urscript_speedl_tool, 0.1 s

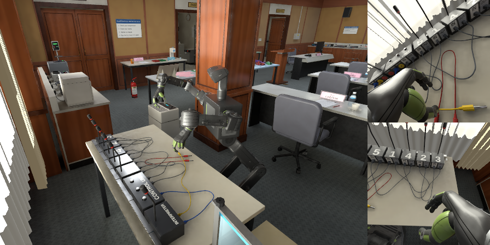R -180 563 1633, 42 87 -26, -90 37 -24, 44, tips 15 17 124, 24 76 125, 7 77 125, -10 41 66, -21 39 60. L -32 745 1251, -2 100 2, 77 0 64, 44, tips 15 -17 124, 24 -77 126, 6 -76 125, -10 -40 66, -21 -39 59. Base. Camera 1642, 0 40 91, 100 0 0

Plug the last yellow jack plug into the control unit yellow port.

speedl(in_tool([0.000, 0.000, 0.000, 0.00, 0.00, 0.00]), a=5) # right
rq_move(136) # right
set_thumb([0.000, 0.000, 0.000]) # right
set_index([0.000, 0.000, 0.000]) # right
set_middle([0.000, 0.000, 0.000]) # right
set_ring([0.000, 0.000, 0.000]) # right
set_little([0.000, 0.000, 0.000]) # right
speedl(in_tool([0.000, 0.000, 0.000, 0.00, 0.00, 0.00]), a=5) # left
rq_move(137) # left
set_thumb([0.000, 0.000, 0.000]) # left
set_index([0.000, 0.000, 0.000]) # left
set_middle([0.000, 0.000, 0.000]) # left
set_ring([0.000, 0.000, 0.000]) # left
set_little([0.000, 0.000, 0.000]) # left
set_base([-0.065, 0.030, -0.47])
